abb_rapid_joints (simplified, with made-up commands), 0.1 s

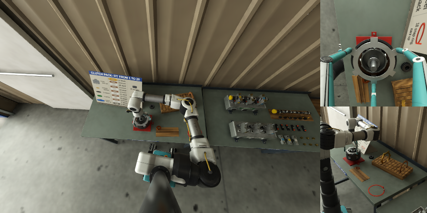R joints 79 -10 -92 82 -101 89 -66, 341 247 118, 0 -1 -100, 93 -37 0, 152, tips 0 -81 200, 71 42 200, -72 42 199. Torso joints 462. Base. Camera 39 11 1115, 42 8 -91, 20 -98 0
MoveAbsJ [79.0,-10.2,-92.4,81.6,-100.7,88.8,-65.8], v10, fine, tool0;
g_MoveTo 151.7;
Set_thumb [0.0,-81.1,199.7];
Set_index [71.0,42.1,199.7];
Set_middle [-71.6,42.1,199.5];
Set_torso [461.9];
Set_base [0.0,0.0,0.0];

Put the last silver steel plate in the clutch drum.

MoveAbsJ [78.2,-10.1,-93.2,81.3,-101.4,88.0,-66.0], v40, fine, tool0;
g_MoveTo 137.0;
Set_thumb [0.0,-60.4,202.2];
Set_index [39.4,26.4,202.7];
Set_middle [-39.7,25.4,202.5];
Set_base [0.1,0.1,0.0];
